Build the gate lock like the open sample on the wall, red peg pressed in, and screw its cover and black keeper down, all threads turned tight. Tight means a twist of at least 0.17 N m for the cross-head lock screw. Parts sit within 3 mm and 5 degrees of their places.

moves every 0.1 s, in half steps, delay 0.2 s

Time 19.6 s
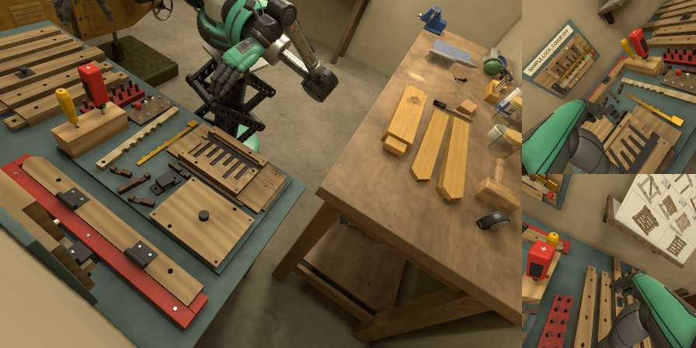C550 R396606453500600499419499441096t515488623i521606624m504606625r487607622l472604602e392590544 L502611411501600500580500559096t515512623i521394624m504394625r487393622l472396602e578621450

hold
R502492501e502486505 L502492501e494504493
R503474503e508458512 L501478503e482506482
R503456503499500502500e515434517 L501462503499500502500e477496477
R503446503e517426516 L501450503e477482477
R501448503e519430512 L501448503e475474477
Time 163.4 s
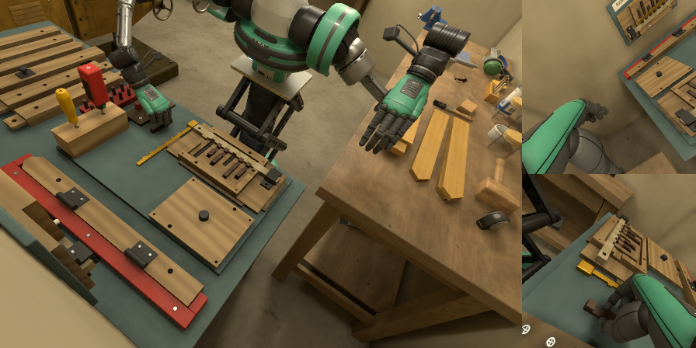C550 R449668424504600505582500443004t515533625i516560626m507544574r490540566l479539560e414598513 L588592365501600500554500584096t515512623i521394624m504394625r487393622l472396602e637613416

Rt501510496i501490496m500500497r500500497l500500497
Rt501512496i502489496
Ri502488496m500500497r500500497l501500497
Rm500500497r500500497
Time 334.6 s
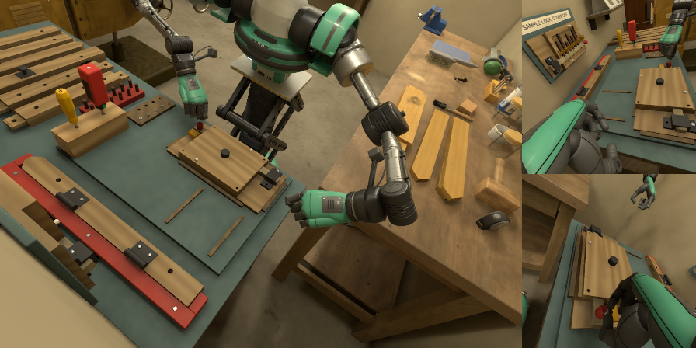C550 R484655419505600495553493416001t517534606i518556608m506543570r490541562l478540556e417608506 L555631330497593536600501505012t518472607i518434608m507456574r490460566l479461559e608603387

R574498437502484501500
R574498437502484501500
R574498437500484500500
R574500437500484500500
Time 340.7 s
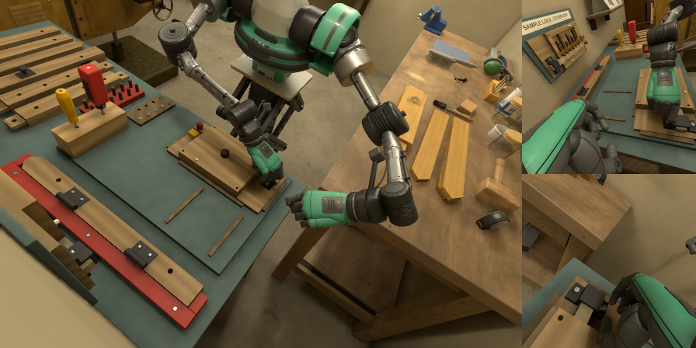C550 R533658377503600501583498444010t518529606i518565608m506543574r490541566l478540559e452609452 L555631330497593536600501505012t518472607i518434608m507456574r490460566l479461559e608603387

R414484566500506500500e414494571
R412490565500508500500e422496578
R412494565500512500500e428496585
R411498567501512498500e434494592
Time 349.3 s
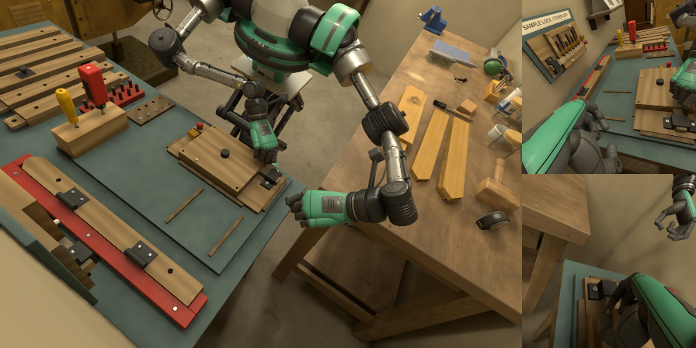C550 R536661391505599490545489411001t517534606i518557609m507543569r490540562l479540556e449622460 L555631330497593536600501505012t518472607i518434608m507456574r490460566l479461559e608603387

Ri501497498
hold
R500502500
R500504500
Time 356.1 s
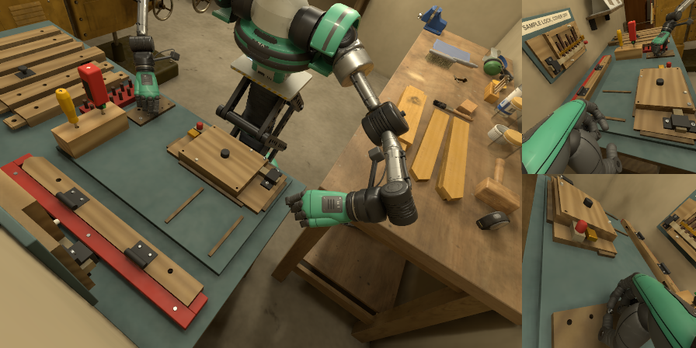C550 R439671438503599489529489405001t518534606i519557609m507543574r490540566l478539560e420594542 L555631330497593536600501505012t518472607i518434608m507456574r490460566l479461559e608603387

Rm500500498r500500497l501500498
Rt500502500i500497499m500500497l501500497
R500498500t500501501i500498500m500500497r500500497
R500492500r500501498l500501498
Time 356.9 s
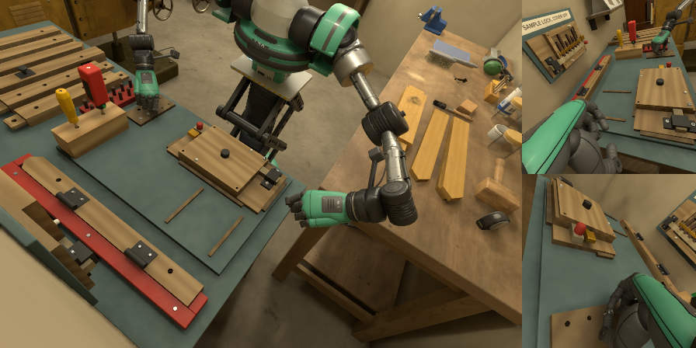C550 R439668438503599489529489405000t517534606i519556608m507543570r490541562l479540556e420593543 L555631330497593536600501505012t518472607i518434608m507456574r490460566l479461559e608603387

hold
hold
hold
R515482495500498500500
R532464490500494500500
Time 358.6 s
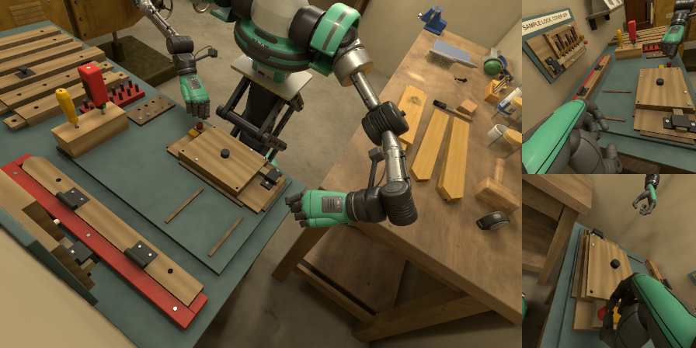C550 R485655423506599491556489418000t517535606i519556608m507543570r490541562l479540556e416607511 L555631330497593536600501505012t518472607i518434608m507456574r490460566l479461559e608603387

R519516495500498500500
R504512500
R499508502
hold
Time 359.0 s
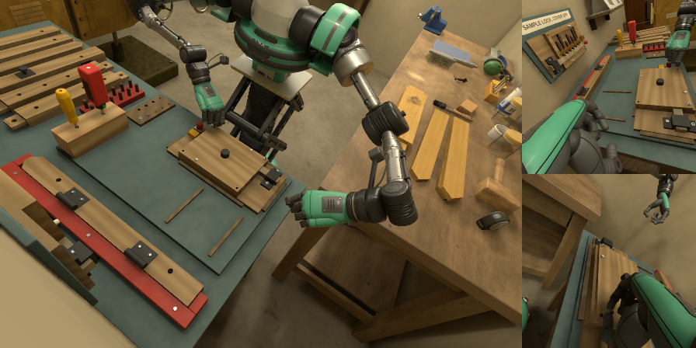C550 R493659421506599491559489420000t517535606i519556608m507543570r490541562l479540556e418610506 L555631330497593536600501505012t518472607i518434608m507456574r490460566l479461559e608603387

hold
R500498500
hold
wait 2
R500498500
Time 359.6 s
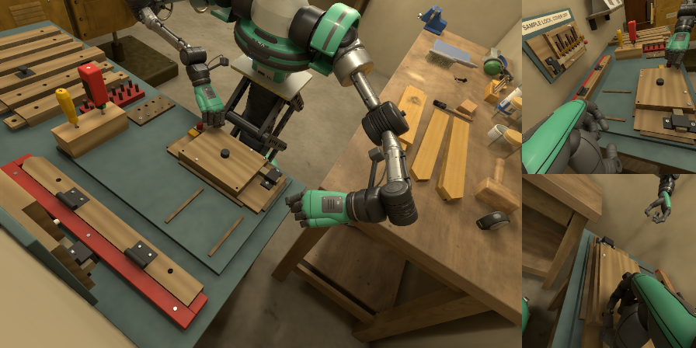C550 R493659421506599491559489420000t517535606i519556608m507543570r490541562l479540556e418610506 L555631330497593536600501505012t518472607i518434608m507456574r490460566l479461559e608603387

Re496492498
hold
hold
R502502501
R502504501
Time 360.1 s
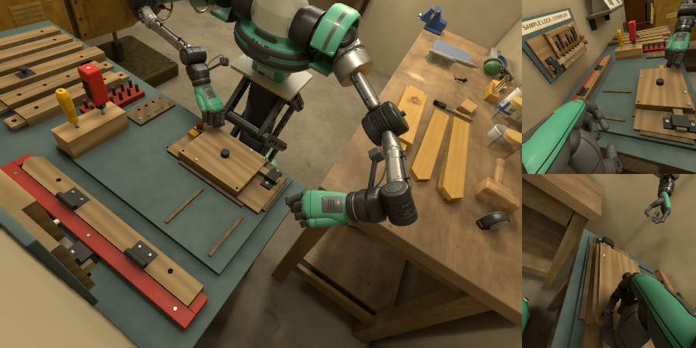C550 R493659421506599491559489420000t517535606i519556608m507543570r490541562l479540556e417609506 L555631330497593536600501505012t518472607i518434608m507456574r490460566l479461559e608603387

R501506498
R500506496
R499506497
R500504500
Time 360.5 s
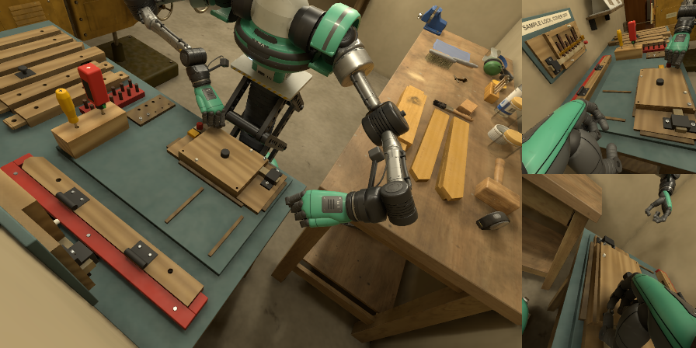C550 R493660420506599491559489420000t517535606i519556608m507543570r490541562l479540556e418610505 L555631330497593536600501505012t518472607i518434608m507456574r490460566l479461559e608603387

R500502500
hold
hold
R502502501
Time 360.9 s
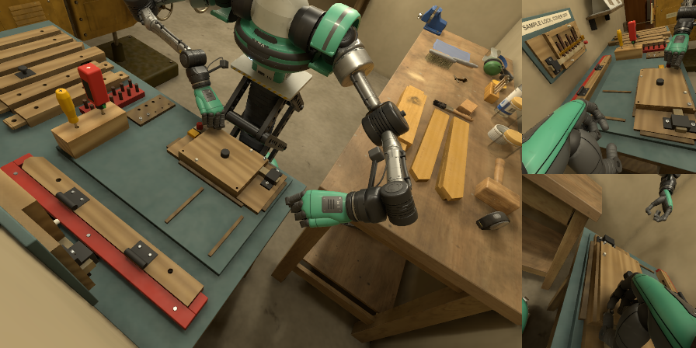C550 R493661420506599491559489420000t517535606i519556608m507543570r490541562l479540556e418610505 L555631330497593536600501505012t518472607i518434608m507456574r490460566l479461559e608603387

R502506501
R502506501
R500504500
R500502500
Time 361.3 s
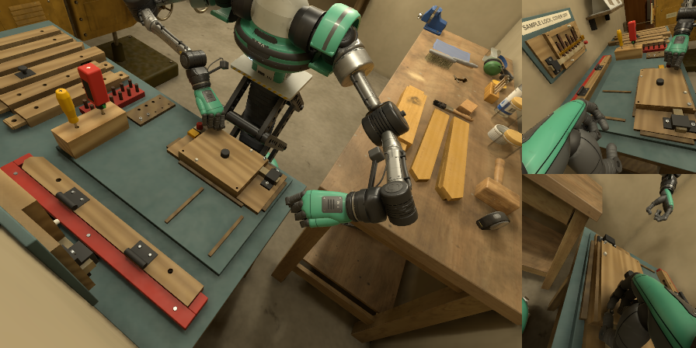C550 R493662420506599491559489420000t517535606i519556608m507543570r490541562l479540556e418611505 L555631330497593536600501505012t518472607i518434608m507456574r490460566l479461559e608603387

hold
hold
Rt500501500
Ri500499500
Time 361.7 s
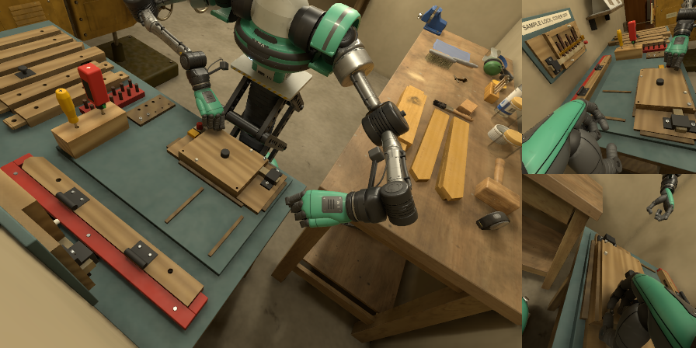C550 R493662420506599491559489420000t517535606i519556608m507543570r490541562l479540556e418611505 L555631330497593536600501505012t518472607i518434608m507456574r490460566l479461559e608603387

Rt500499500i500501500
Rt500498500
Rt500498500i500502500
Rt500497500i500503500
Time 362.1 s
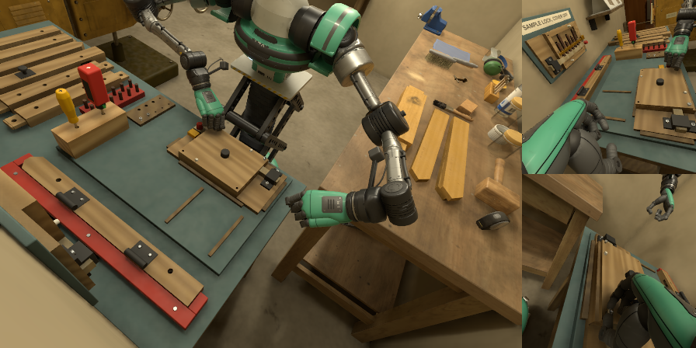C550 R493662420506599491559489420002t517533606i518557608m507543570r490541562l479540556e418611505 L555631330497593536600501505012t518472607i518434608m507456574r490460566l479461559e608603387

Rt500495500i499507499m500500501r500500501l500500501
Rt500497500m500500502r500500502l500500502
Rt500499500i499504500m500500503l500499502
Rm500500503r500500502l500499502
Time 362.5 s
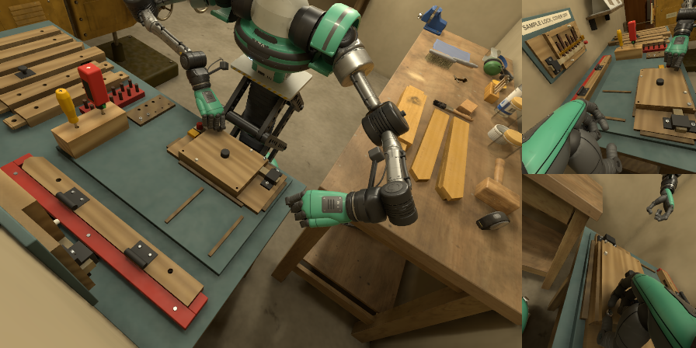C550 R493662420506599491559489420010t517529606i518563607m507543571r490541563l479540557e418611505 L555631330497593536600501505012t518472607i518434608m507456574r490460566l479461559e608603387

hold
Rr500500502l500500501
R500498500
R500484500r500499501
R496470500
R478468506
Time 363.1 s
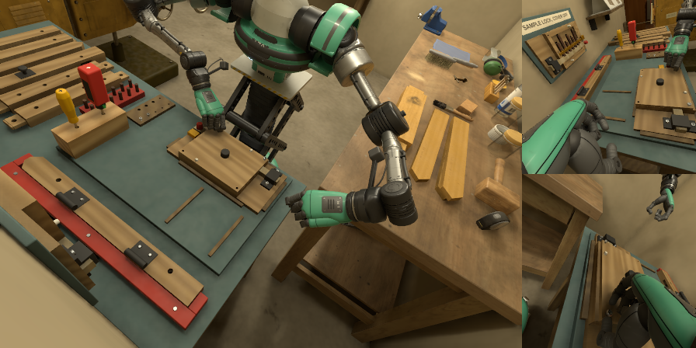C550 R493662420506599491559489420010t517529606i517565608m507543574r491541566l478539559e418611505 L555631330497593536600501505012t518472607i518434608m507456574r490460566l479461559e608603387

R455470509
R434476512500502500500
R420484515500506500500
R409490516500508500500
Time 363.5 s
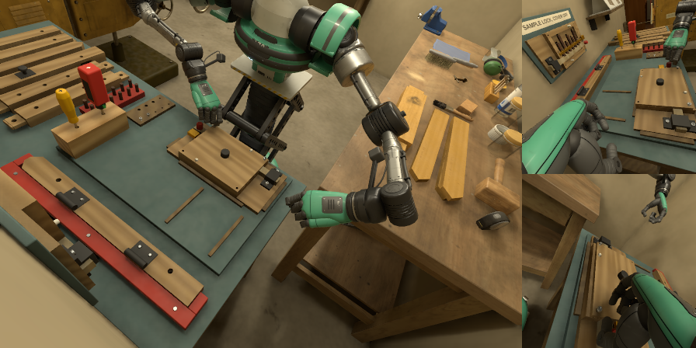C550 R486655422506599491559489420010t517529606i517565608m507543574r491540566l478539559e416605512 L555631330497593536600501505012t518472607i518434608m507456574r490460566l479461559e608603387

R404496518500510500500
R402498518500514500500
R402502518502518501500
R404506517500520500500
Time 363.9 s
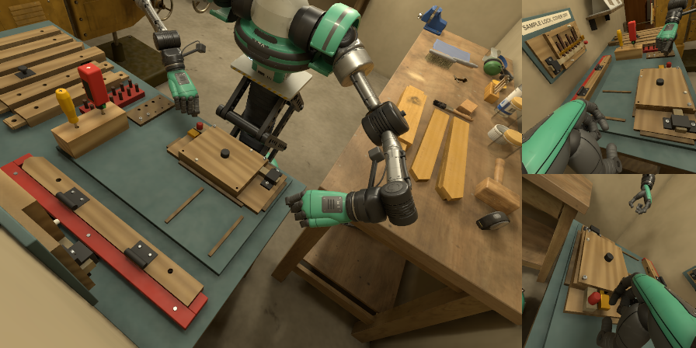C550 R466653425506599490553489416010t517529606i517565608m507543574r491540566l478539559e416598527 L555631330497593536600501505012t518472607i518434608m507456574r490460566l479461559e608603387

R410514514500522500500
R423528514500520500500
R439538511500518500500
R455542509502514501500
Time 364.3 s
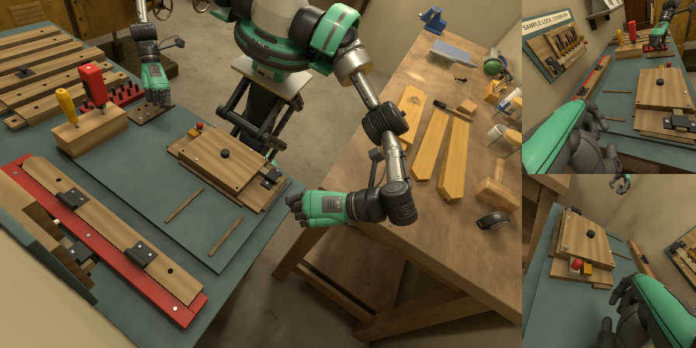C550 R446656429504599489540489409010t517529606i517565608m507543574r491540566l478539559e418594537 L555631330497593536600501505012t518472607i518434608m507456574r490460566l479461559e608603387

R467540506502510501500
R476532505499508502500
R483524504499506502500
R490514502
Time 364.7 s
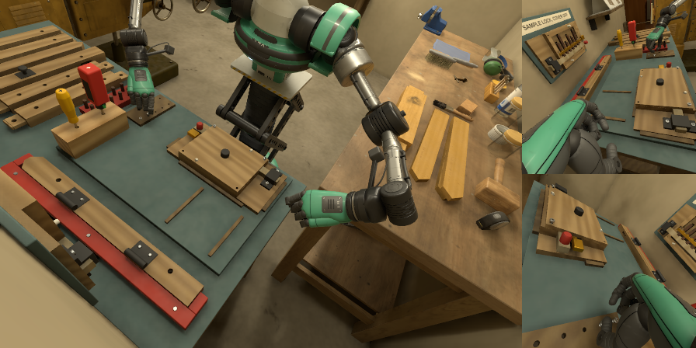C550 R436664431504599490531489405010t517529606i517565608m507543574r491540566l478539559e418595538 L555631330497593536600501505012t518472607i518434608m507456574r490460566l479461559e608603387

hold
hold
hold
R502512501
R501524503498502499500
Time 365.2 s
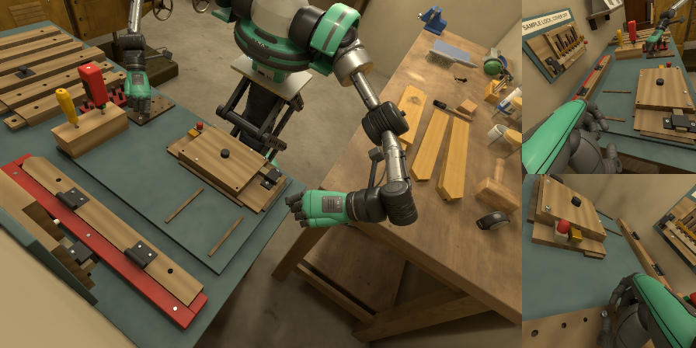C550 R435667431503599489529489405010t517529606i517565608m507543574r491540566l478539559e418596538 L555631330497593536600501505012t518472607i518434608m507456574r490460566l479461559e608603387

R501522503
R500512500
hold
Rt500500501
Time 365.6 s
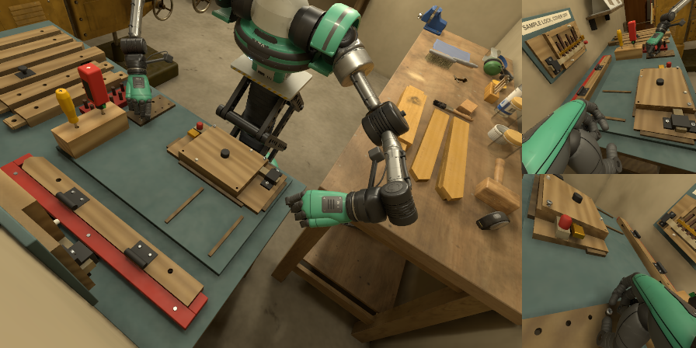C550 R435671431503599489528488405010t517529606i517565608m507543574r491540566l478539559e418597537 L555631330497593536600501505012t518472607i518434608m507456574r490460566l479461559e608603387

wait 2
Rt500504501i501495500
hold
Rt500504501i501495500
Rt500502500i500495500
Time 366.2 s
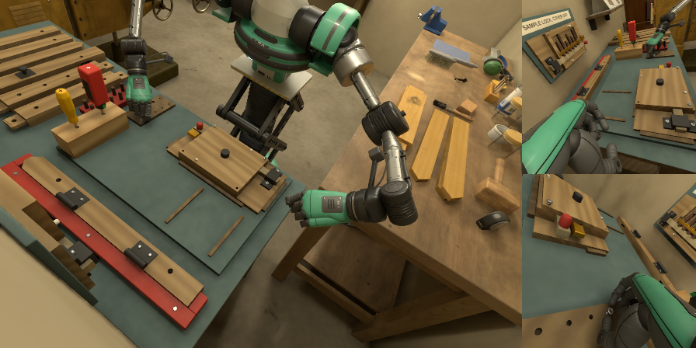C550 R435671431503599489528488405005t517532606i518561608m507543574r491540566l478539559e418597537 L555631330497593536600501505012t518472607i518434608m507456574r490460566l479461559e608603387

Ri500495500
Rt500502500i500495500
Rt500499500i500499499
Rm500500498r499501498l501500499
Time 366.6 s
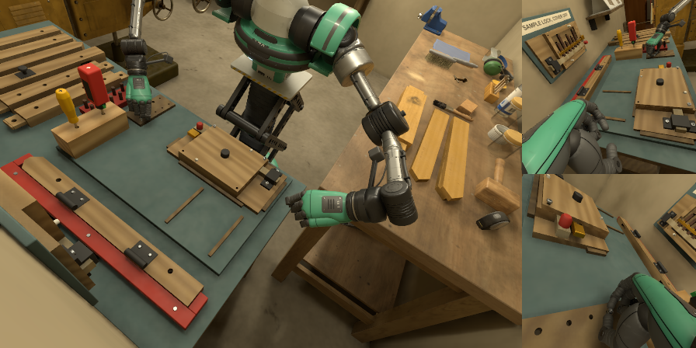C550 R435671431503599489528488405001t517534606i518557609m507543574r491540566l478539559e418597537 L555631330497593536600501505012t518472607i518434608m507456574r490460566l479461559e608603387

Rm500500497r500500497l501500498
Rt501502500i501497499r500500497
R499496502m500500498r500500498l500501498
R499488502
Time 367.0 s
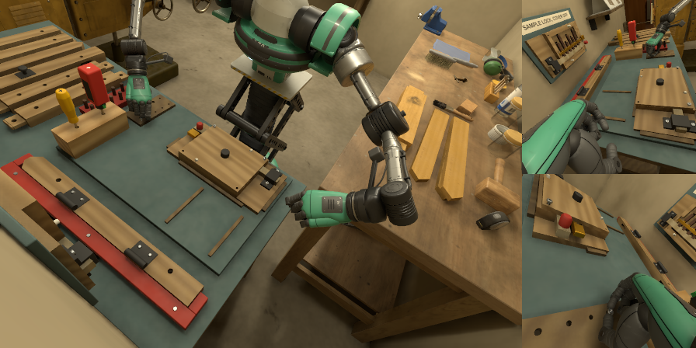C550 R435671431503599489528488405001t517534606i519557608m507543571r490540563l479539557e418597537 L555631330497593536600501505012t518472607i518434608m507456574r490460566l479461559e608603387

R500478500i500498499
R500468500t500502499m500500499r500501499
R500472500
hold
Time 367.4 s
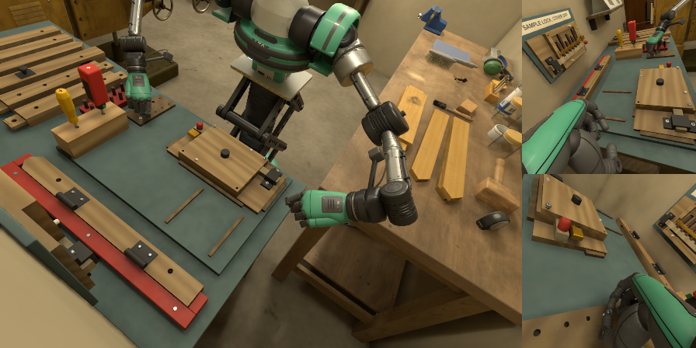C550 R435667431503599489528488405001t518534606i519556608m507543570r490541562l479540556e418595538 L555631330497593536600501505012t518472607i518434608m507456574r490460566l479461559e608603387

hold
hold
hold
R514488486500494500500
R531474472500488500500
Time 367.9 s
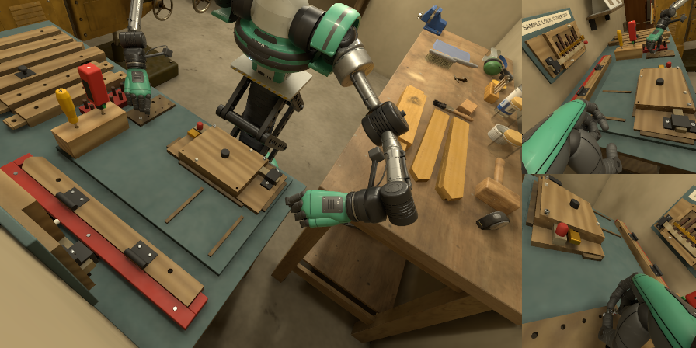C550 R435665431503599489528488405001t518534606i519556608m507543569r490541562l479540556e419595539 L555631330497593536600501505012t518472607i518434608m507456574r490460566l479461559e608603387

R546466456502482501500e486508451
R556464448502478501500
R562468444500476500500
R567478443501476498500
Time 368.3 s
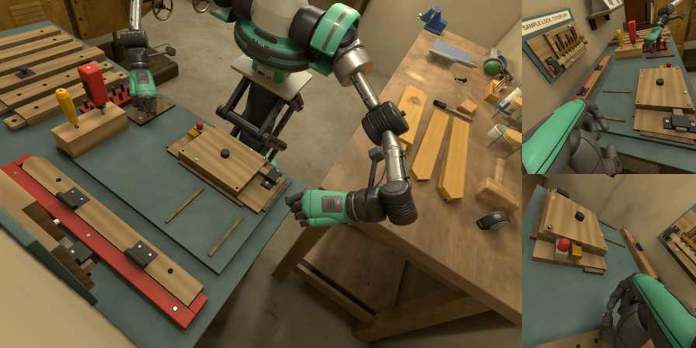C550 R444659422504599490540489409001t518534606i519556608m507543569r490541562l479540556e416597529 L555631330497593536600501505012t518472607i518434608m507456574r490460566l479461559e608603387

R568484441500476500500
R570490440500474500500
R570494440500474500500
R568496440498476499500
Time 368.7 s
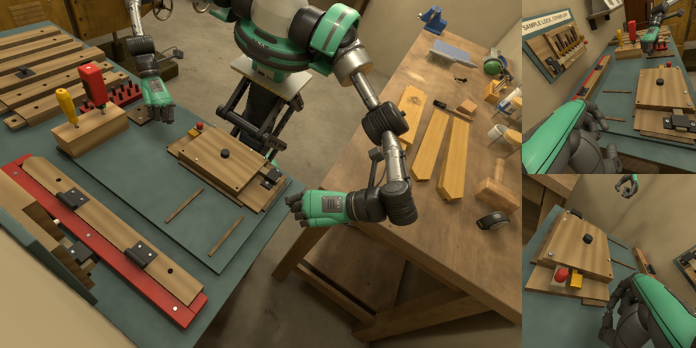C550 R459655410506599492557490418001t518534606i519556608m507543569r490541562l479540556e415602511 L555631330497593536600501505012t518472607i518434608m507456574r490460566l479461559e608603387

R568498441498476499500e519512413
R569500442498474499500e524510410
R569500442500474500500
R568500440500474500500
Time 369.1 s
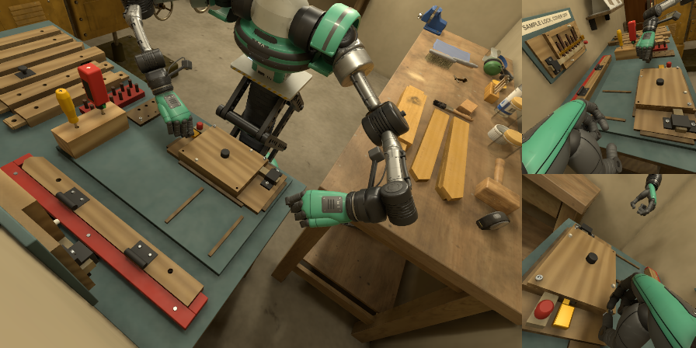C550 R474655396508599493571489431001t518534606i519556608m507543569r490541562l479540556e419606492 L555631330497593536600501505012t518472607i518434608m507456574r490460566l479461559e608603387

R568496440498474499500
R570498440498476499500
R569500442497476501500
R569500442497476501500e567498422
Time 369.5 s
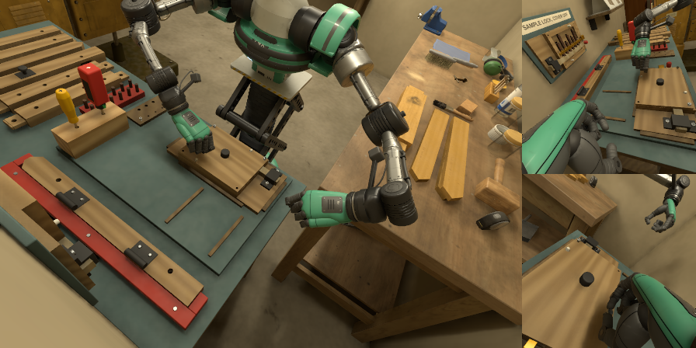C550 R489655383509599495584489446001t518534606i519556608m507543569r490541562l479540556e429609472 L555631330497593536600501505012t518472607i518434608m507456574r490460566l479461559e608603387

R568500440498474499500e577492424
R568500440500474500500
R567502443500476500500
R563502446498478499500e598476437
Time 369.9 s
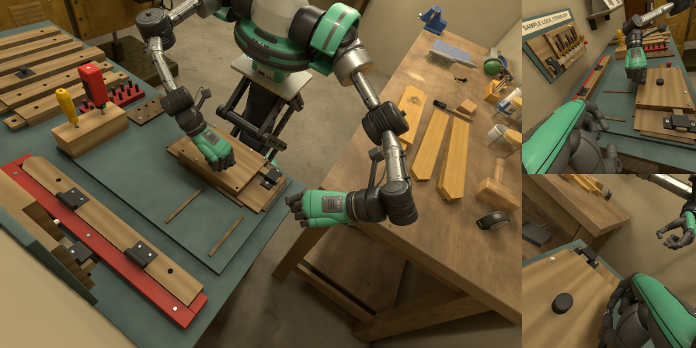C550 R505655370510599497593489464001t518534606i519556608m507543569r490541562l479540556e447608455 L555631330497593536600501505012t518472607i518434608m507456574r490460566l479461559e608603387

R549508460497484501500e583472452
R530514474497490501500e565480469
R512514486
R502512496
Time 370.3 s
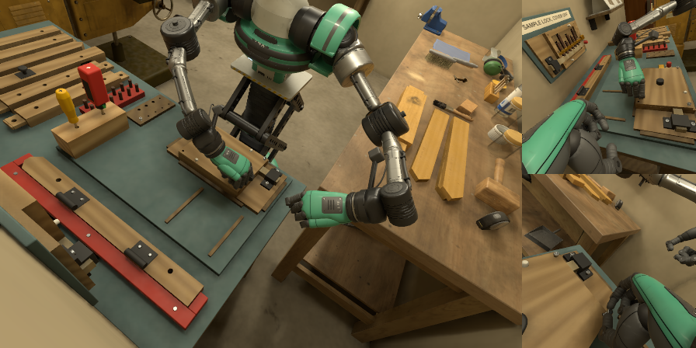C550 R516657361511599498597489477001t518534606i519556608m507543569r490541562l479540556e466603444 L555631330497593536600501505012t518472607i518434608m507456574r490460566l479461559e608603387

hold
R498502499500500500500
hold
hold
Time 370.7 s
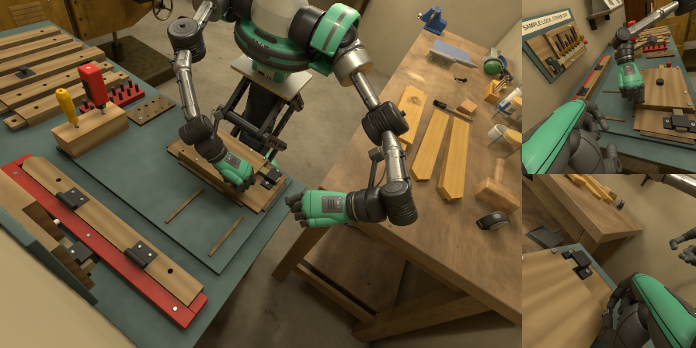C550 R516659360511599497597489477001t518534606i519556608m507543569r490541562l479540556e468604444 L555631330497593536600501505012t518472607i518434608m507456574r490460566l479461559e608603387

R499502502
R497504501
R498506499
R503506499
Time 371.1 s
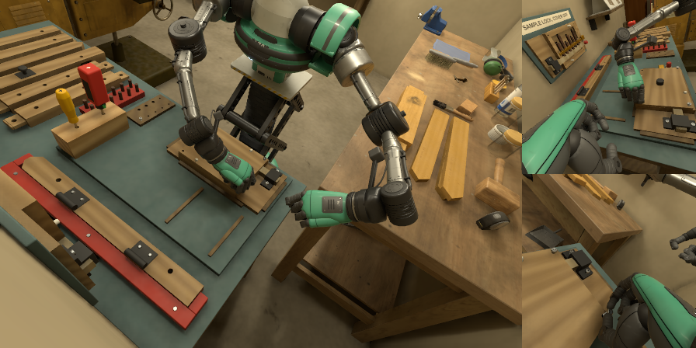C550 R516659360511599498597489477001t518534606i519556608m507543569r490541562l479540556e468604444 L555631330497593536600501505012t518472607i518434608m507456574r490460566l479461559e608603387

R503504499
R503504499
hold
R500500500
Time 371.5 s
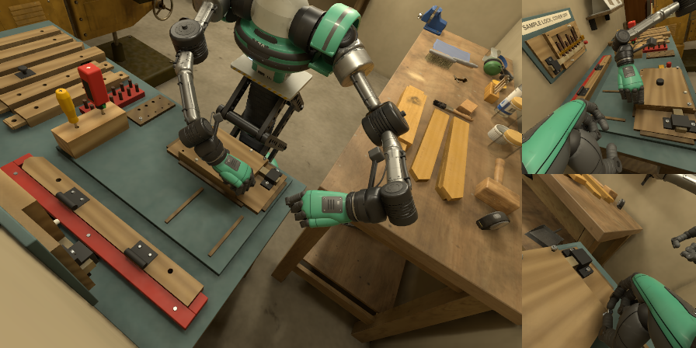C550 R516661360511599498597489477001t518534606i519556608m507543569r490541562l479540556e469604444 L555631330497593536600501505012t518472607i518434608m507456574r490460566l479461559e608603387

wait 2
R500500500
R500504500
R502506501
hold
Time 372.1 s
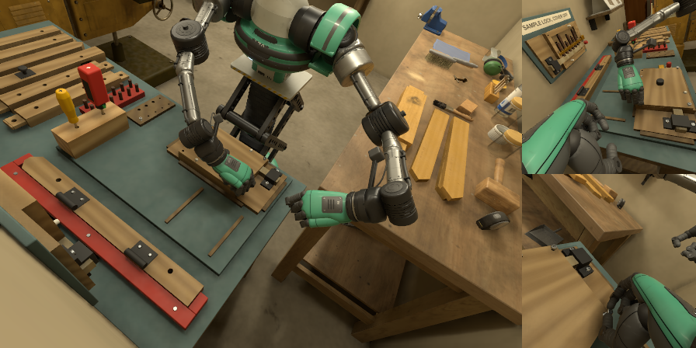C550 R516661360511599498597489477001t518534606i519556608m507543569r490541562l479540556e470605443 L555631330497593536600501505012t518472607i518434608m507456574r490460566l479461559e608603387

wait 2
Rt500501500i500499500
Rt499500500i500499500
Rt500499500i500501500
Rt500498500i500502500
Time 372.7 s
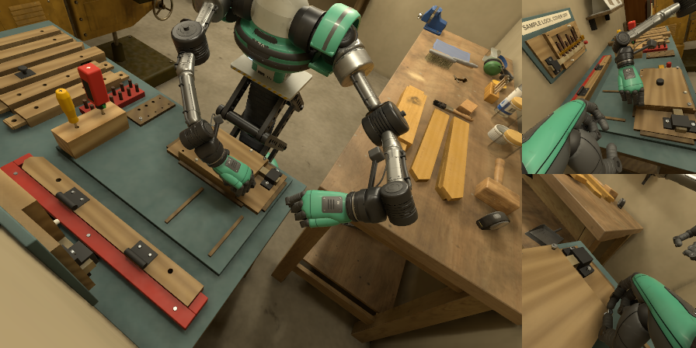C550 R517662360511599498597489477001t518534606i519556608m507543569r490541562l479540556e470605443 L555631330497593536600501505012t518472607i518434608m507456574r490460566l479461559e608603387

Rt501497500i500503500
Rt500497500i499503500
R500500500t500496500i499506499m500500502r500500502l500500501
Rt499498500m500500503l500500502
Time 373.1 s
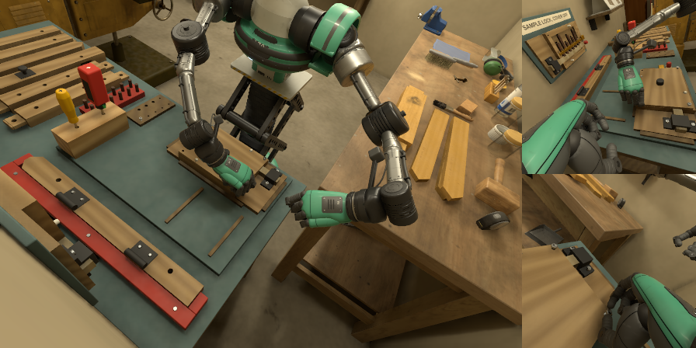C550 R517662360511599498597489477005t518531606i519559608m507543569r490541562l479540556e470605443 L555631330497593536600501505012t518472607i518434608m507456574r490460566l479461559e608603387

Rm499500504r500499503
Rt500501500r500500502
Rr500500502l500499501
Rr500500501
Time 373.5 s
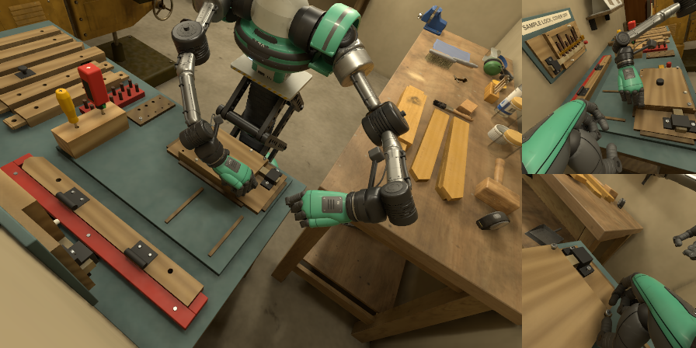C550 R517662360511599498597489477010t517529606i518564608m506543573r490541565l478540558e470605443 L555631330497593536600501505012t518472607i518434608m507456574r490460566l479461559e608603387

R499492502
R499478502m500500501l501500501
R488472508
R471480523497504501500
R452492538497508501500
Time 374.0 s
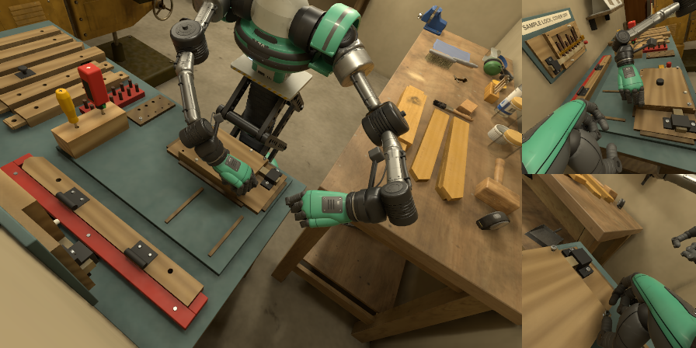C550 R516659360511599497597489477009t518530606i518564608m506543574r490541566l479539559e467604444 L555631330497593536600501505012t518472607i518434608m507456574r490460566l479461559e608603387

R438500550497512501500e397504550
R429504555496512500500e399500560
R423506559496512500500e406500569
R423504561497514501500e415500573
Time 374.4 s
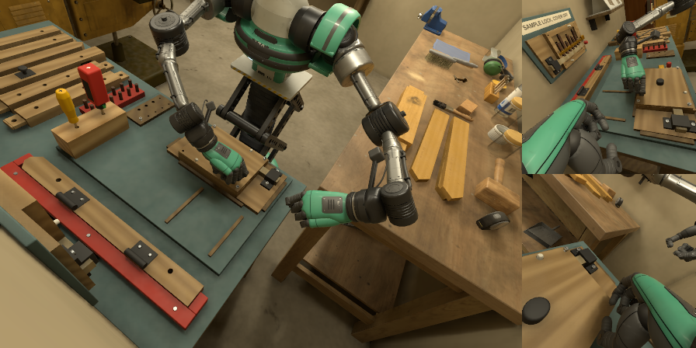C550 R505657368509599494595490470009t518530606i518565608m506543574r490541566l479539559e445605455 L555631330497593536600501505012t518472607i518434608m507456574r490460566l479461559e608603387

R423504561497514501500e426498575
R421502560497512501500e435496579
R421500560497512501500e443494580
R422500558497514501500e450494583
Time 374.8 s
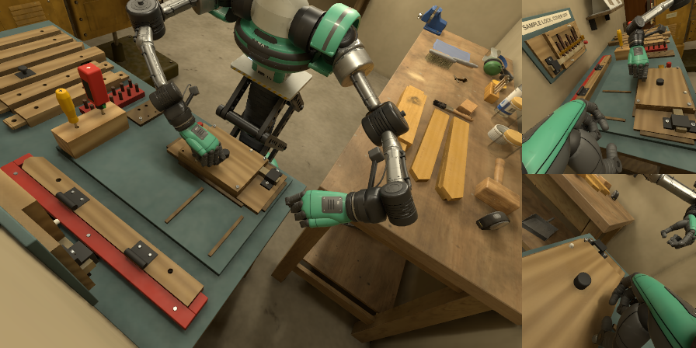C550 R487658381507599490591489461009t518530606i518565608m506543574r490541566l479539559e428604472 L555631330497593536600501505012t518472607i518434608m507456574r490460566l479461559e608603387

R422500558497514503500e458492585
R422498558497514503500e465490585
R421500560497514501500e471490585
R421502560497512501500e478490584
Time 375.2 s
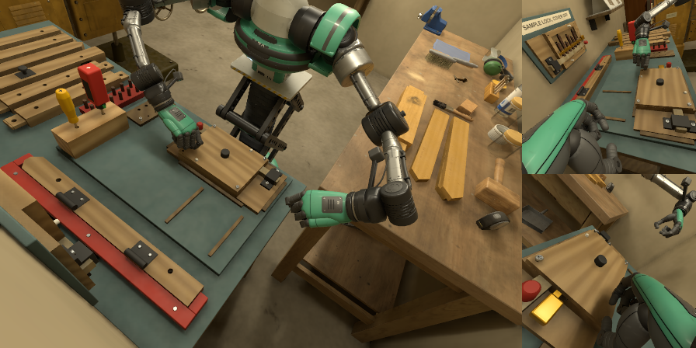C550 R470658394504599486587489452009t518530606i518565608m506543574r490541566l479539559e418602491 L555631330497593536600501505012t518472607i518434608m507456574r490460566l479461559e608603387

R420504558497512503500
R422506557497514503500
R425508556498514504500
R431514551498512504500
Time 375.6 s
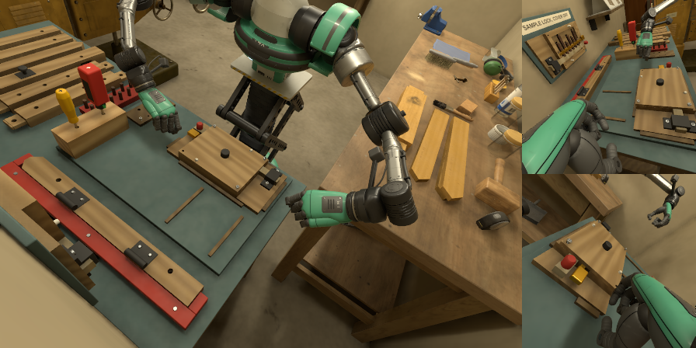C550 R452659407501598482582489443009t518530606i518565608m506543574r490541566l479539559e415600510 L555631330497593536600501505012t518472607i518434608m507456574r490460566l479461559e608603387

R440520546497510501500
R449522539497508501500
R457522532499508502500
R466520525499506502500
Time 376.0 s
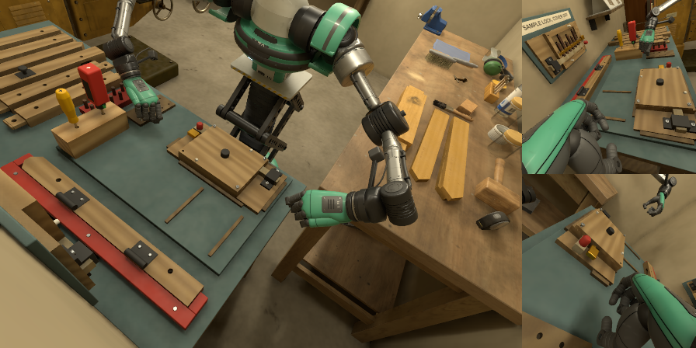C550 R438662418498598480577489437009t518530606i518565608m506543574r490541566l479539559e415599523 L555631330497593536600501505012t518472607i518434608m507456574r490460566l479461559e608603387

R474514520499504502500
R484510513
R491504505500502500500
hold
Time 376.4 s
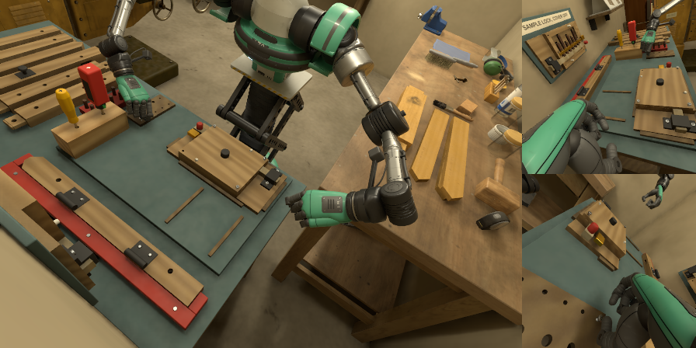C550 R431666423496598480574489434009t518530606i518565608m506543574r490541566l479539559e416599527 L555631330497593536600501505012t518472607i518434608m507456574r490460566l479461559e608603387

hold
hold
R503512499500498500500
R503526499500496500500e498502488
